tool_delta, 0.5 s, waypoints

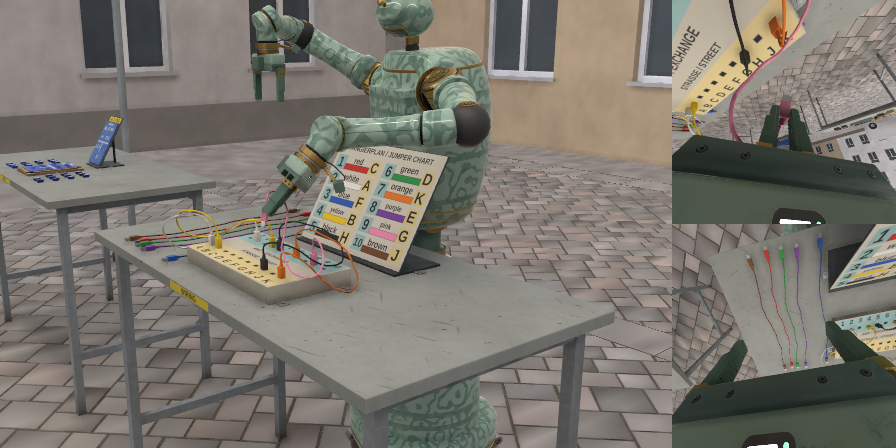R -195 161 2172, 0 100 0, 60 0 -80, 110. L -144 353 1550, -64 74 -19, -16 -37 -91, 14. Base. Camera 1395, 0 24 97, 100 1 0

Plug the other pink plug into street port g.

R500500500 L466427518492518428486 B500500500
